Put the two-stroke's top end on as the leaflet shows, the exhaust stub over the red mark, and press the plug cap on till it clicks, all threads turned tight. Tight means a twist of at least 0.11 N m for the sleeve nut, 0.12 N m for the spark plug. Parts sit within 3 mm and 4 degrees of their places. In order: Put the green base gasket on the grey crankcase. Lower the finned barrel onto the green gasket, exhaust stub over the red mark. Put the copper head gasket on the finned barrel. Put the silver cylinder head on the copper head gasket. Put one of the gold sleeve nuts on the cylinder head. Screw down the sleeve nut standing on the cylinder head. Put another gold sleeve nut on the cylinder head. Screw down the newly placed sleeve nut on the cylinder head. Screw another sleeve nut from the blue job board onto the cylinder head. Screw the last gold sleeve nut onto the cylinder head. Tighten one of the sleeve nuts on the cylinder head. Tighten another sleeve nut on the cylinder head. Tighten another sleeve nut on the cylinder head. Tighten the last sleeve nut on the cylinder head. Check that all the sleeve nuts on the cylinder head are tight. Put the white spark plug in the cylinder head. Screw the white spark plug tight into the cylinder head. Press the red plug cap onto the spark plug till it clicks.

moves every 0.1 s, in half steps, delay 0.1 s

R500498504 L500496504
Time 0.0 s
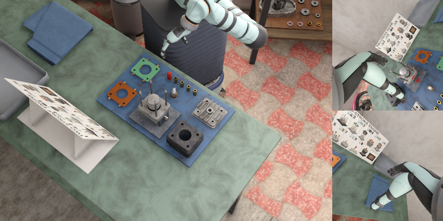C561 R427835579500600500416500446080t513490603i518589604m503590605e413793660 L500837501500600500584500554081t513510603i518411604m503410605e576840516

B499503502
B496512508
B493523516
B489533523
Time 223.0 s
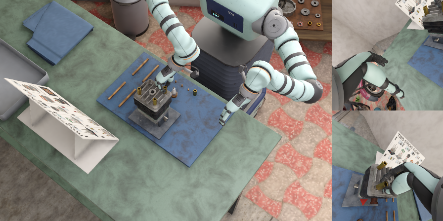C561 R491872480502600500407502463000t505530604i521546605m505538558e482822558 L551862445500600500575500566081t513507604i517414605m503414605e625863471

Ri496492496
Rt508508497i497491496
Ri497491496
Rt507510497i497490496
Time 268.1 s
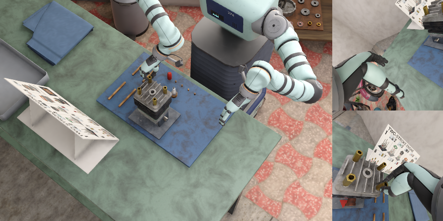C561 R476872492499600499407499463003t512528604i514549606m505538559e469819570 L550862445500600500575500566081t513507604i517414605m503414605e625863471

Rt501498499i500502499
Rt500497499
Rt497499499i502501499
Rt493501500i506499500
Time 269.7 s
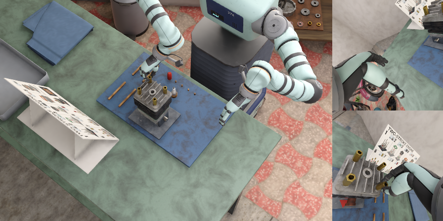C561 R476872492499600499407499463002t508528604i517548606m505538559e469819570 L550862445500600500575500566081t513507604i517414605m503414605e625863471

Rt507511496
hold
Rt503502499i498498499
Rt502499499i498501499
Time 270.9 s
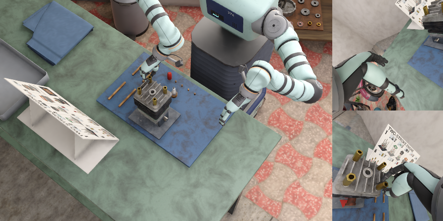C561 R476872492499600499407499463001t503529603i523547605m505538559e469820570 L551862445500600500575500566081t513507604i517414605m503414605e625863471

Rt509510498i495490497
Rt509507499i496492498
hold
Rt509508498
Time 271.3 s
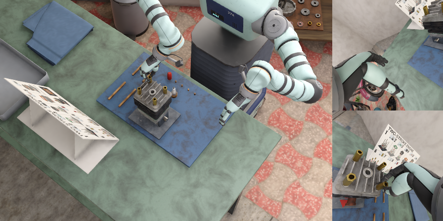C561 R476872492499600499407499463000t505530604i520546606m505538559e469820570 L551862445500600500575500566081t513507604i517414605m503414605e625863471

Ri497491496
Rt508509497
Ri497490495
Rt507511496i497490495
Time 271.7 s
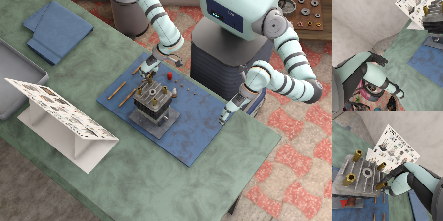C561 R476872492499600499407499463002t508528604i518548606m505538559e469820570 L550862445500600500575500566081t513507604i517414605m503414605e625863471

Rt507511496
Ri500489496
Rt502500499i500499499
Rt501497499i500502499
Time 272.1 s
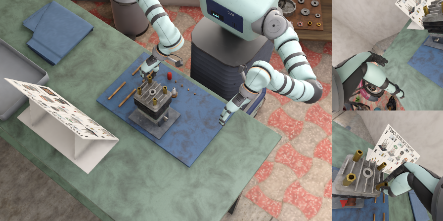C561 R476872492499600499407499463003t513528604i514549605m505538559e469820570 L550862445500600500575500566081t513507604i517414605m503414605e625863471

Rt500497499
Rt497499500i503501500
Rt493501500i507498500
Rt491504500i509496500
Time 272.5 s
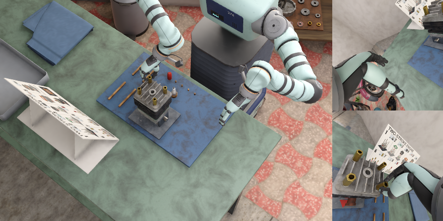C561 R476872492499600499407499463007t513525603i514551605m505538559e469820570 L550862445500600500575500566081t513507604i517414605m503414605e625863471

Rt493506500i507494500
Rt498507500i501493499
Rt504509499i497491498
Rt508510498i495490497
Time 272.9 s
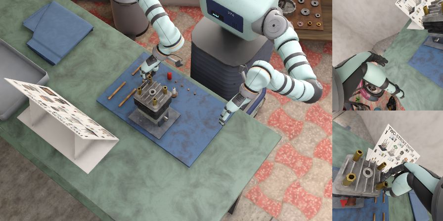C561 R476872492499600499407499463000t504529604i523546605m505538559e469820570 L551862445500600500575500566081t513507604i517414605m503414605e625863471

Rt509507499i495492498
Ri496493497
Rt509507498
Ri497491496
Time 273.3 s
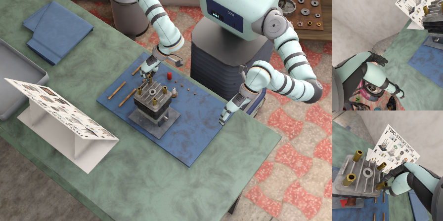C561 R476872492499600499407499463000t506529604i520546606m505538559e469820570 L551862445500600500575500566081t513507604i517414605m503414605e625863471

Rt508509497
Ri497491496
Rt507511496i497490496
Rt507511496
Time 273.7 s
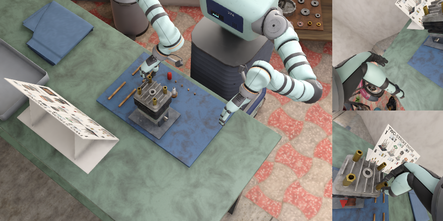C561 R476872492499600499407499463002t509528604i517548606m505538559e469820570 L550862445500600500575500566081t513507604i517414605m503414605e625863471

hold
Rt502502499i500498499
Rt501499499i500501499
Rt500497499i500502499
